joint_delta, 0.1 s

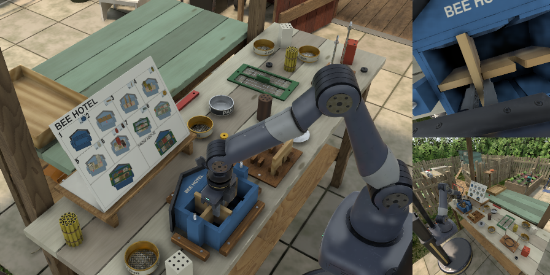R joints -30 38 87 -1 55 33, 460 225 77, 1 -1 -100, -5 -100 1, 11. Torso joints 509. Base. Camera 36 963 1139, 39 -62 -67, -85 -53 0

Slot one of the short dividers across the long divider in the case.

R499510502500489501495
